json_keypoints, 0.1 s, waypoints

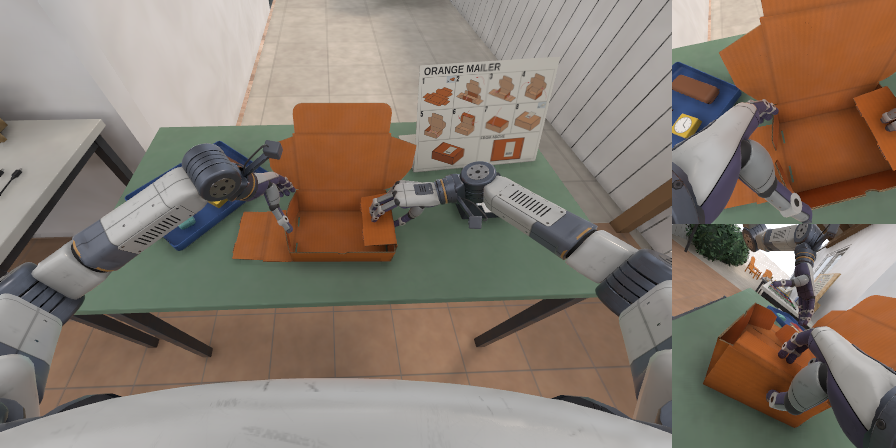R 531 -126 850, -1 50 -87, 0 87 50, 49, tips 15 16 125, 23 80 125, 6 80 125, -10 40 66, -21 39 59. L 517 106 907, -16 -49 -86, -96 -11 24, 96, tips 15 27 114, 21 -121 115, 4 -121 116, -12 -122 112, -28 -118 92. Base. Head 0 55. Camera 122 0 1404, 58 0 -81, 0 -100 0
{"right": {"points": [531.5, -185.4, 954.3, 530.5, -155.4, 833.1, 530.5, -95.6, 867.6], "thumb": [15.5, 16.0, 124.5], "index": [23.4, 79.9, 125.4], "middle": [6.2, 80.2, 125.2], "ring": [-9.9, 39.9, 65.6], "little": [-21.0, 39.2, 59.0]}, "left": {"points": [536.1, 164.9, 1010.4, 461.1, 99.8, 921.6, 572.8, 113.0, 893.2], "thumb": [14.9, 27.2, 114.0], "index": [21.3, -120.5, 115.0], "middle": [3.7, -120.6, 116.3], "ring": [-12.2, -121.9, 112.0], "little": [-28.4, -117.7, 91.6]}, "base": [0.0, 0.0, 0.000], "head": [0.003, 0.953]}

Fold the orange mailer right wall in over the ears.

{"right": {"points": [531.6, -186.4, 952.6, 530.5, -154.2, 832.4, 530.6, -96.9, 866.1], "thumb": [15.4, 17.5, 124.5], "index": [23.4, 79.1, 125.3], "middle": [6.2, 78.6, 125.3], "ring": [-9.9, 39.9, 63.3], "little": [-21.4, 39.1, 56.8]}, "left": {"points": [536.7, 164.7, 1010.5, 462.0, 99.5, 921.4, 573.8, 112.9, 893.4], "thumb": [15.0, 27.5, 113.8], "index": [21.2, -120.7, 114.9], "middle": [3.7, -120.8, 116.2], "ring": [-12.3, -121.9, 112.1], "little": [-28.5, -117.9, 91.3]}, "base": [0.0, -0.2, 0.001]}
